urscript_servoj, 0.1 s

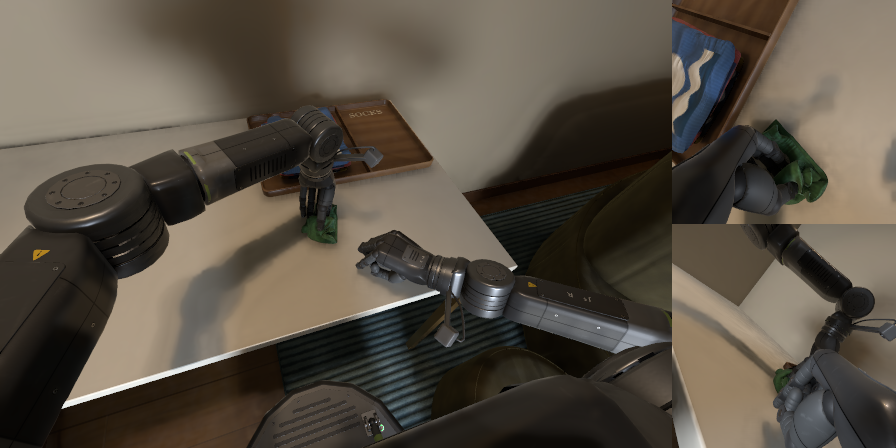R joints -15 67 -22 131 -27 -4 74, 353 -145 818, 44 41 -80, 58 54 61, 0, tips 21 44 81, 18 48 125, 6 44 74, -10 40 66, -22 39 60. L joints 87 -10 -96 54 82 -79 41, 479 -95 814, -47 22 -85, -77 36 52, 7, tips 16 -37 124, 21 -59 125, 4 -58 125, -13 -54 122, -28 -55 109. Torso joints 241. Base. Head -17 49. Camera 109 14 1324, 56 -22 -80, -30 -95 5
servoj([-0.2559, 1.1617, -0.3758, 2.2831, -0.4769, -0.0654, 1.2886]) # right
rq_move(255) # right
set_thumb([0.021, 0.044, 0.081]) # right
set_index([0.018, 0.048, 0.125]) # right
set_middle([0.006, 0.044, 0.074]) # right
set_ring([-0.010, 0.040, 0.066]) # right
set_little([-0.022, 0.039, 0.060]) # right
servoj([1.5206, -0.1725, -1.6678, 0.9503, 1.4259, -1.3835, 0.7074]) # left
rq_move(238) # left
set_thumb([0.016, -0.037, 0.124]) # left
set_index([0.021, -0.059, 0.125]) # left
set_middle([0.004, -0.058, 0.125]) # left
set_ring([-0.013, -0.054, 0.122]) # left
set_little([-0.028, -0.055, 0.109]) # left
set_torso([0.241])
set_base([0.000, 0.000, 0.0000])
set_head([-0.3014, 0.8506])

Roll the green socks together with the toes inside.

servoj([-0.2613, 1.1529, -0.3757, 2.2765, -0.4794, -0.0610, 1.2859]) # right
set_thumb([0.021, 0.045, 0.081]) # right
set_index([0.017, 0.049, 0.124]) # right
set_middle([0.006, 0.043, 0.074]) # right
set_little([-0.023, 0.039, 0.060]) # right
servoj([1.5086, -0.1352, -1.6503, 1.0368, 1.3513, -1.3536, 0.7640]) # left
rq_move(225) # left
set_thumb([0.015, -0.033, 0.124]) # left
set_index([0.021, -0.060, 0.125]) # left
set_middle([0.004, -0.060, 0.125]) # left
set_ring([-0.013, -0.061, 0.122]) # left
set_little([-0.028, -0.062, 0.109]) # left
set_torso([0.242])
